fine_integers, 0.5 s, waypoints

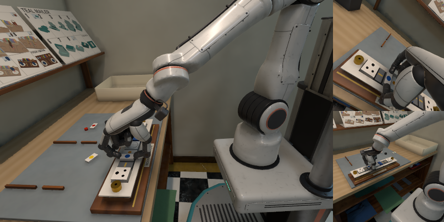R 503 95 63, 3 0 -100, 100 -8 3, 21, tips 24 38 154, 24 97 156, 9 64 92, -15 60 81, -31 59 74. Base. Camera 371 519 429, 1 -90 -45, -100 2 -6
50288,9517,6273,22877,21187,338,2054,2433,3840,15407,2381,9683,15595,876,6364,9185,-1463,6040,8129,-3106,5910,7366,0,0,0

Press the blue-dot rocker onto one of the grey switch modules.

50254,9515,6232,22865,21187,333,2359,2431,3683,15421,2368,9897,15636,877,6298,9224,-1445,6035,8138,-3021,5862,7421,1,2,0
